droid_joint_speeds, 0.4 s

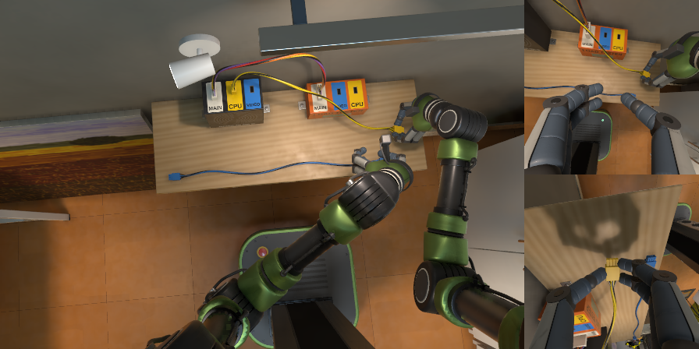R joints 15 -3 98 20 -63 168, 485 -263 895, -8 23 -97, -100 3 9, 13, tips 0 -14 144, 12 17 146, -12 15 146. L joints -54 -3 119 5 -67 134, 392 -137 1056, 50 -3 -87, 0 -100 4, 25, tips 0 22 146, 12 -20 146, -12 -20 147. Torso joints 762. Base. Camera 253 127 1952, 13 -1 -99, -9 -100 0

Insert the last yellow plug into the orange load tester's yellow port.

[0.14, 0.02, -0.07, 0.66, -0.23, -0.05, 1.00, 0.000, 0.000, 0.000, 0.000, 0.000, 0.000, 0.000, 0.000, 0.000, 0.08, -0.02, -0.01, 0.15, 0.09, -0.08, 0.80, 0.000, 0.000, 0.000, 0.000, 0.000, 0.000, 0.000, 0.000, 0.000, 0.000, 0.000, 0.000, 0.000]
